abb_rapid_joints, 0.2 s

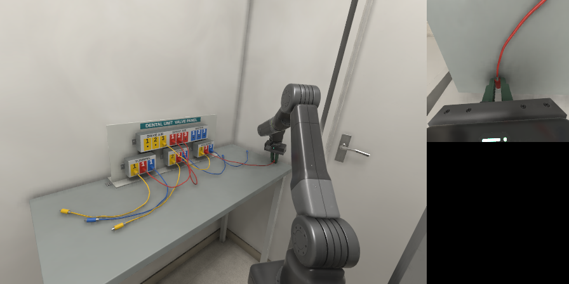R joints 11 47 66 -14 53 45, 685 -227 865, 21 -24 -95, 75 66 0, 12. Torso joints 345. Base. Camera -253 387 1298, 92 -23 -31, -22 -97 8
MoveAbsJ [10.8,47.5,66.1,-14.1,52.5,45.0], vmax, fine, tool0;
g_MoveTo 11.5;
Set_torso [345.3];
Set_base [0.0,0.0,0.0];

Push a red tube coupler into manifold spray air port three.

MoveAbsJ [10.8,47.7,66.0,-14.2,52.6,45.0], vmax, fine, tool0;
g_MoveTo 0.4;
